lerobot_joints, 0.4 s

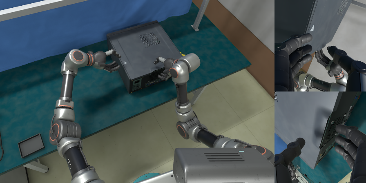R joints 38 -6 -10 112 11 -112 172, 660 -167 936, 55 28 -79, -70 -36 -62, 58, tips 0 -39 145, 23 37 147, 0 37 147, -23 37 147. L joints 66 19 -44 49 -77 73 -52, 744 56 976, 14 -86 -49, 35 -42 84, 30, tips 0 25 145, 23 -23 147, 0 -23 147, -23 -23 147. Torso joints 612. Base. Camera 103 187 1786, 46 -19 -87, -30 -95 5
{"right_j1.pos": 37.5, "right_j2.pos": -6.3, "right_j3.pos": -9.8, "right_j4.pos": 111.8, "right_j5.pos": 10.9, "right_j6.pos": -112.2, "right_j7.pos": 172.4, "right_grip.pos": 46, "right_thumb_x.pos": 0.0, "right_thumb_y.pos": -39.0, "right_thumb_z.pos": 145.0, "right_index_x.pos": 23.0, "right_index_y.pos": 37.0, "right_index_z.pos": 146.6, "right_middle_x.pos": 0.0, "right_middle_y.pos": 37.0, "right_middle_z.pos": 146.6, "right_ring_x.pos": -23.0, "right_ring_y.pos": 37.0, "right_ring_z.pos": 146.6, "left_j1.pos": 65.9, "left_j2.pos": 18.8, "left_j3.pos": -44.2, "left_j4.pos": 48.5, "left_j5.pos": -77.0, "left_j6.pos": 72.8, "left_j7.pos": -52.3, "left_grip.pos": 24, "left_thumb_x.pos": 0.0, "left_thumb_y.pos": 24.6, "left_thumb_z.pos": 144.5, "left_index_x.pos": 23.0, "left_index_y.pos": -23.5, "left_index_z.pos": 146.5, "left_middle_x.pos": 0.0, "left_middle_y.pos": -23.5, "left_middle_z.pos": 146.5, "left_ring_x.pos": -23.0, "left_ring_y.pos": -23.5, "left_ring_z.pos": 146.5, "t1.pos": 612.2, "forward.pos": 0.0, "left.pos": 0.0, "turn_left.pos": 0.0}

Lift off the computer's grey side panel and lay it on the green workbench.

{"right_j1.pos": 33.8, "right_j2.pos": -8.3, "right_j3.pos": -7.7, "right_j4.pos": 108.0, "right_j5.pos": 8.0, "right_j6.pos": -105.7, "right_j7.pos": 167.7, "right_grip.pos": 46, "right_thumb_x.pos": 0.0, "right_thumb_y.pos": -38.3, "right_thumb_z.pos": 145.0, "right_index_x.pos": 23.0, "right_index_y.pos": 37.3, "right_index_z.pos": 146.6, "right_middle_x.pos": 0.0, "right_middle_y.pos": 37.3, "right_middle_z.pos": 146.6, "right_ring_x.pos": -23.0, "right_ring_y.pos": 37.3, "right_ring_z.pos": 146.6, "left_j1.pos": 66.0, "left_j2.pos": 18.7, "left_j3.pos": -44.2, "left_j4.pos": 48.3, "left_j5.pos": -77.0, "left_j6.pos": 72.8, "left_j7.pos": -52.4, "left_grip.pos": 24, "left_thumb_x.pos": 0.0, "left_thumb_y.pos": 24.7, "left_thumb_z.pos": 144.6, "left_index_x.pos": 23.0, "left_index_y.pos": -23.8, "left_index_z.pos": 146.6, "left_middle_x.pos": 0.0, "left_middle_y.pos": -23.8, "left_middle_z.pos": 146.6, "left_ring_x.pos": -23.0, "left_ring_y.pos": -23.8, "left_ring_z.pos": 146.6, "t1.pos": 611.6, "forward.pos": 0.0, "left.pos": 0.2, "turn_left.pos": 0.0}
